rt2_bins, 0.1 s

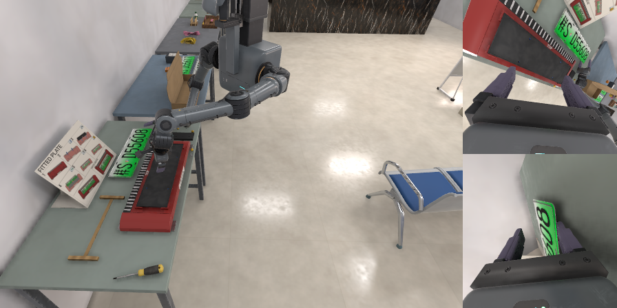R 406 -513 41, 65 -69 -33, -23 23 -95, 66. L 653 92 311, -4 -52 -85, -36 -79 50, 94. Base. Camera 1020 943 1100, -53 -54 -66, -72 69 1

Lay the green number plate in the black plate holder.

0 128 128 128 128 128 128 184 128 128 128 128 128 128 0 128 128 128
